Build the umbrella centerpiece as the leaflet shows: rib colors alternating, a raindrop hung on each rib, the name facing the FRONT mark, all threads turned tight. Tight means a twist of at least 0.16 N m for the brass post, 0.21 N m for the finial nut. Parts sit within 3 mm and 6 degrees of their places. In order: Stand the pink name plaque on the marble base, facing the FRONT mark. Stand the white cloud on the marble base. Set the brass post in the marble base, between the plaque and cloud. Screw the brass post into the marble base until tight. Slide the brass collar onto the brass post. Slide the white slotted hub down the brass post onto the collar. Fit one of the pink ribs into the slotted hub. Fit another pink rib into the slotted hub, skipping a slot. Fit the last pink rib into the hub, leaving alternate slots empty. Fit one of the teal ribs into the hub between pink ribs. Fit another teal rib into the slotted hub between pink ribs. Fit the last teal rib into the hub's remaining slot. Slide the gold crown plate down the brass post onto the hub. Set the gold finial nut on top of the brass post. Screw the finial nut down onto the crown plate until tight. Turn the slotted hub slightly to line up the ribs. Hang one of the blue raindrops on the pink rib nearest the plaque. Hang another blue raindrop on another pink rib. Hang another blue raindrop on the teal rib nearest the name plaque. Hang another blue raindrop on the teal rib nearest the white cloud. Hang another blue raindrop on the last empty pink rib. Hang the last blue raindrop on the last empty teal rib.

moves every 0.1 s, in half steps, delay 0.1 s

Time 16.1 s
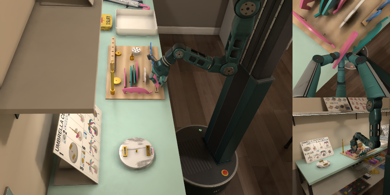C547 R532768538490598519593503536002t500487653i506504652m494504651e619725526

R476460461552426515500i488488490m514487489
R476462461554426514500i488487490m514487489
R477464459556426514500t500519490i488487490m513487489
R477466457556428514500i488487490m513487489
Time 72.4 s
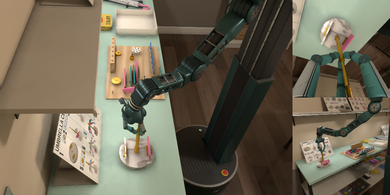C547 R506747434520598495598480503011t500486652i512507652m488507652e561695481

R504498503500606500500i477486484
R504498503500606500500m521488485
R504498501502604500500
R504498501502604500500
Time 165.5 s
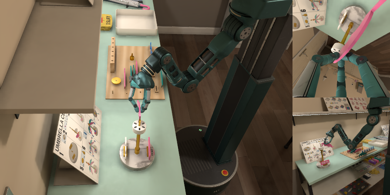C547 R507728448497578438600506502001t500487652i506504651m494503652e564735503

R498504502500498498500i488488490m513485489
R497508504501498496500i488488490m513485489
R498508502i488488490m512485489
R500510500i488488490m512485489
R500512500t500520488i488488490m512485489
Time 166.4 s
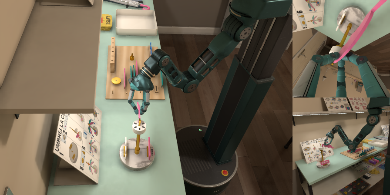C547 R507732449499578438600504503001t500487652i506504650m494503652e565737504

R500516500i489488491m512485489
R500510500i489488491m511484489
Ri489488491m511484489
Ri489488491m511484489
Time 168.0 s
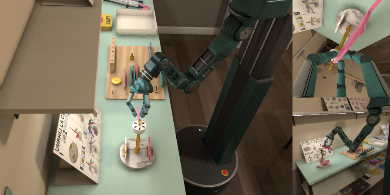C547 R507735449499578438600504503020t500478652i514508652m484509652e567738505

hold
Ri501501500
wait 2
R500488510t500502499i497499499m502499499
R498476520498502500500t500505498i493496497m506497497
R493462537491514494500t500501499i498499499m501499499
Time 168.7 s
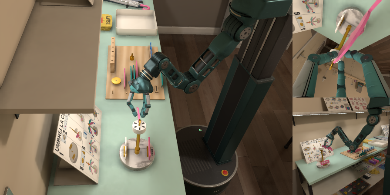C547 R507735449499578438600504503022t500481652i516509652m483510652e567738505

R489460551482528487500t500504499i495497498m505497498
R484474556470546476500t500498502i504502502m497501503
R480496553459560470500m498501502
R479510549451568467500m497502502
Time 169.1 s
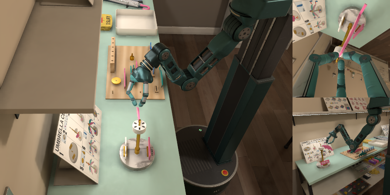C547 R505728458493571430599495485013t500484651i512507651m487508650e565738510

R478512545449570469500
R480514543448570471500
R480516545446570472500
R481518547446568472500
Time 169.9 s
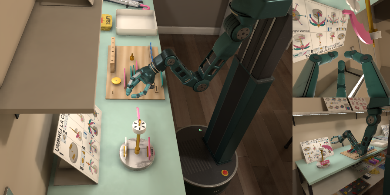C547 R495732478436525427539429442020t500482653i516509653m484509652e586750520

R483520550442570482500
R484520554442570486500
R484522554441570488500
R486522556441570490500
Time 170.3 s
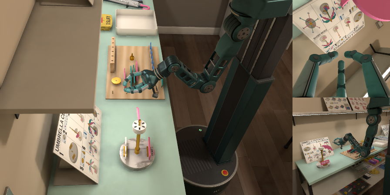C547 R491736489410511459505406465020t500482653i516509653m484509652e595753521

R486522556441570492500
R486524556440570495500
R488524555441572500500
R490524555441572502500
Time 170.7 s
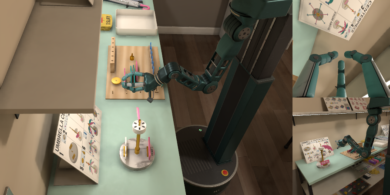C547 R488740502400508503492401508020t500482653i516509653m484509652e597753521

R490524555442572504500
R490524555442572506500
R492524555444572508500
R492524555443572510500
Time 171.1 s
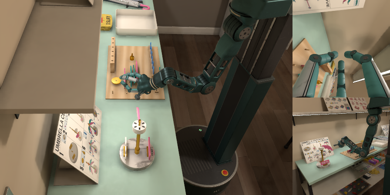C547 R486745514413516547509412547020t500482653i516509653m484509652e592752518

R495524554445574515500
R495524552446574517500
R496526554448574519500
R498524555448572521500
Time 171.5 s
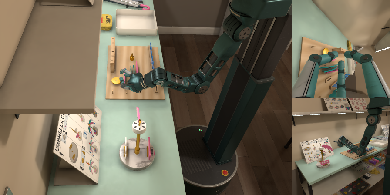C547 R486751526443533575546437563020t500482653i516509653m484509652e583748515

R499524553449572525500
R501524553450572528500
R503524553452572530500
R503524549456566531500
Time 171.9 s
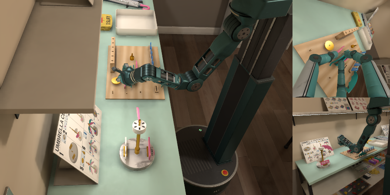C547 R486757538477555580583469546020t500482653i516509653m484509652e573744516

R504522543462558530500
R505518531473544524500
R502512521483528515500
R501506508492514509500
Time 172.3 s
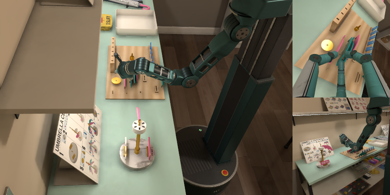C547 R487762546495573568599496512020t500482653i516509653m484509652e569742519

hold
hold
hold
hold
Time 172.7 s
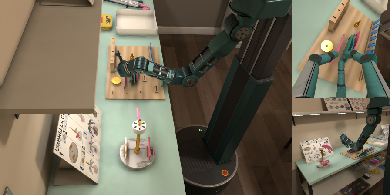C547 R487762547496575566600500506020t500482653i516509653m484509652e568742520

R500510500e502510500
R500526500e500526500
R502544500e502542500
R500548500e502546500
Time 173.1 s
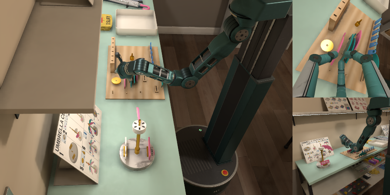C547 R488766547496575566600500506020t500482653i516509653m484509652e569744520

R500546500e500544500
R500534500e498540500
R500518500
R500504500
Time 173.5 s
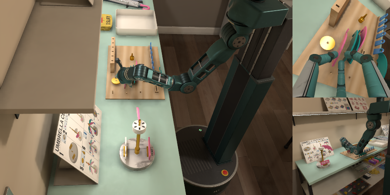C547 R488775547496575566600500506020t500482653i516509653m484509652e569753520

hold
hold
hold
R501508506
R502514513
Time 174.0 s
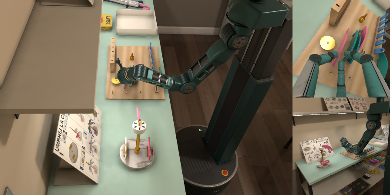C547 R488774547496575566600500506020t500482653i516509653m484509652e569754520

R501516514
R499516516
R499520518
R500524520
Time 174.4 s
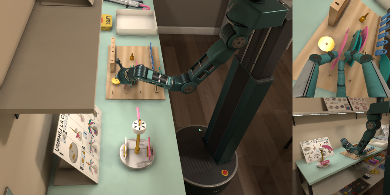C547 R488777550496575566600500506020t500482653i516509653m484509652e570755521

R500522520
R499518516
R499512508
hold
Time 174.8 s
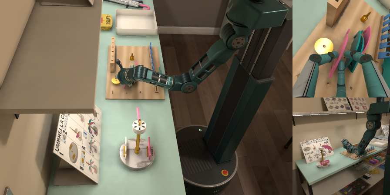C547 R488782554496575566600500506020t500482653i516509653m484509652e571756523

hold
hold
Rt500506500i495497500m504498500
hold
Rt500506500m504497500
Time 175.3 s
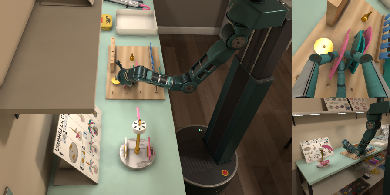C547 R488782554496575566600500506019t500483653i515509653m484509652e571756523

Rt500504500i495497500m505497500
Rt500501500i499500500m505497500
Rt500500499m505497499
R500500502i500500499m506496499
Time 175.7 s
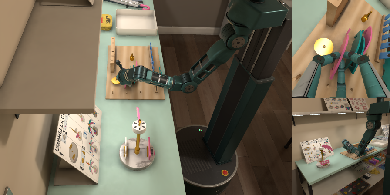C547 R488782554496575566600500506010t500487654i511507654m488507653e571756523

Rm506496499
Rt500509496i491495495m508496495
Rt500516492i483490490m514492490
Rt500521489i478487486m519489485
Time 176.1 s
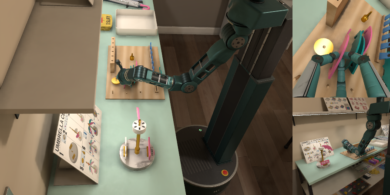C547 R487782554496575566600500506007t500485653i511506652m493504653e571756523

Rt500521489i483490489
R500494500m517489487
R500482500t500520489i485490489m517489487
R500464500i485490489m516489487
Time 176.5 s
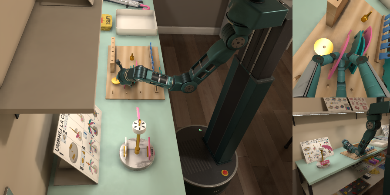C547 R487782554496575566600500506002t500487653i506504651m494503651e571756523

R500448500i485490489m516489487
R500444500i485490490m516488488
R500454500i486490490m516488488
R500472500i486489490m515488488
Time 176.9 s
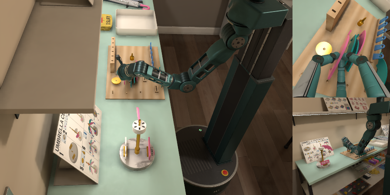C547 R487773554496575566600500506002t500487653i506504651m494503651e569754523

Ri486489490m515488488
R500496500i486489490m515487488
Ri486489490m515487488
Ri486489490m515487488
R497494493498498500500i487488490m514486488
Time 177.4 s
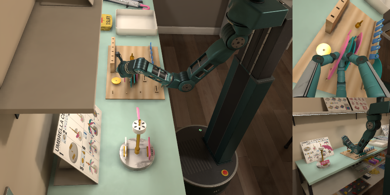C547 R487769554496575566600500506002t500487653i506504651m494503651e567753523

R493484484498492498500i487488490m514486488
R484468463496480497500i487488490m514486488
R475452437494466497500i487488490m514486488
R467438413492454497500i487488490m514485488
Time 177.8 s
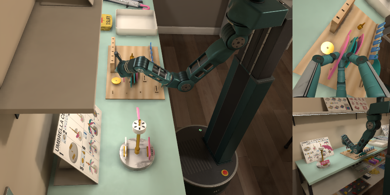C547 R485765549491576564599499515002t500487653i506504651m494503651e566753522

R465430398492446497500i487488490m513485488
R467430390491442494500t500521489i488488490m513485488
R471434387491440494500i488488490m513485488
R476438384491440494500i488487490m513485488
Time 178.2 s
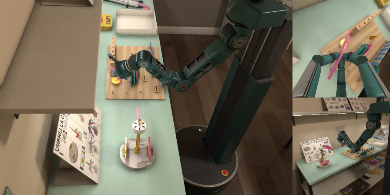C547 R478751528471580552586498551002t500487653i506504651m494503651e560748517

R483442379491440492500t500521488i488487490m513485488
R487444378491440492500i488487490m513485488
R492450375491440492500i489487490m512485488
R498454374492440490500i489487491m512485489
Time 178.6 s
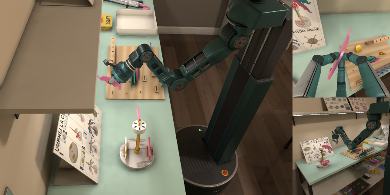C547 R474740503456584532557498582002t500487653i506504651m494503651e553740511

R504458373492440490500i489487491m512484489
R511462372492440490500i489487491m512484489
R515468371492440490500i489487491m512484489
R521470370494440491500i490487491m512484489
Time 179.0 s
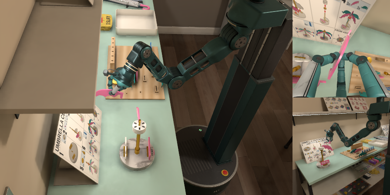C547 R475731476453588509518500598002t500487653i506504651m494503651e547731504

R527474371494440491500i490487491m511484489
R534480374494442489500i490487491m511484489
R540484375494442489500i490487492m511484489
R544490380494444491500i490487492m511484490
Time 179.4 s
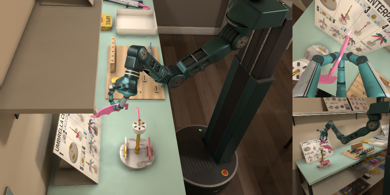C547 R481727449460591487477503597002t500487653i506504651m494503651e544721495

R544494390495448491500i491487492m511484490
R538504413497458491500i491487492m511484490
R526514446497474495500i491487492m510483490
R512518476498488498500i491487492m510483490
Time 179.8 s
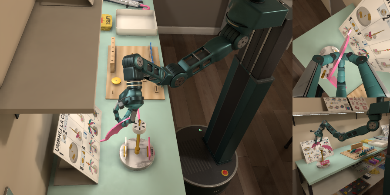C547 R490726428472592474446508584002t500487653i507504651m494503651e544711487

R503510492498496500500t499522487i491487492m510484489
Ri491487492m510484489
Ri492486492m510484489
Ri492486492m510484490
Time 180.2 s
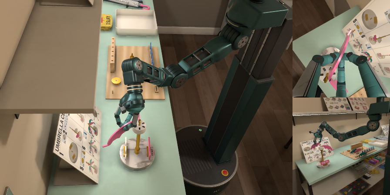C547 R491728426473592472444509582002t500487653i507504651m494504651e544711485

R502502500t499522487i492486492m510484490
R504504503500498500500t499522487i492486492m510484490
R506506503500496502500t499522487i492486492m510484490
R504506503500496502500t499522487i492486492m510484490
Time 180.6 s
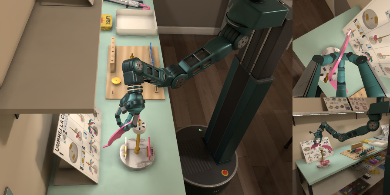C547 R491729426473592472443509582002t500487653i507504651m494504651e544712486

R504508501t499522487i492486492m510484490
R502506498t499522487i493486492m510484490
R502508498t499522487i493486492m510484490
R500510500t499522487i493485492m510484490
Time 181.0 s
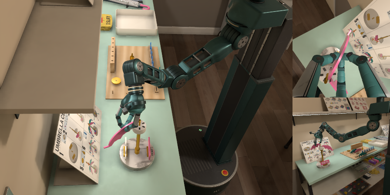C547 R492730426473592471442508581002t500487653i507504651m494504651e545714486

R500516500t499522487i493485493m510484490
R500520500t499522487i493485493m510485490
R500522500t499522487i493485492m510485490
R502522500t499522487i493485492m510485490
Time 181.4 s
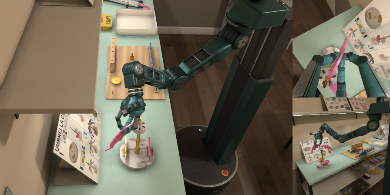C547 R491733426473592471442508581002t500487653i507504651m494503651e545715486

R502516500t499522487i493485492m510485491
Rt499522487i493485493m510485491
Rt499522487i493485493m509485491
Rt499522487i493485493m509485491
